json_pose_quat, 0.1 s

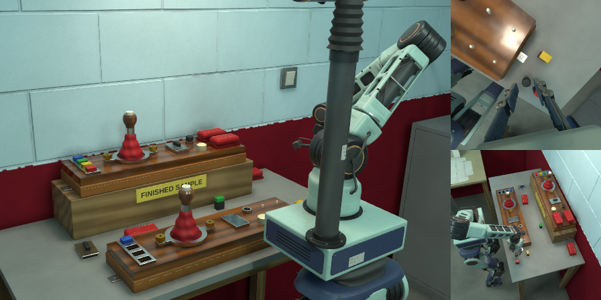R 282 -210 93, 1 1 -100, 77 -64 0, 42. Base. Camera -780 907 751, 77 -55 -32, -57 -82 3
{"arm": {"position": [0.282, -0.210, 0.093], "rotation": [0.003, -0.906, -0.424, -0.005], "gripper": 0.042}, "base": [0.000, 0.000, 0.000]}

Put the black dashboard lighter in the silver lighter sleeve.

{"arm": {"position": [0.282, -0.212, 0.088], "rotation": [-0.004, -0.905, -0.426, -0.003]}}
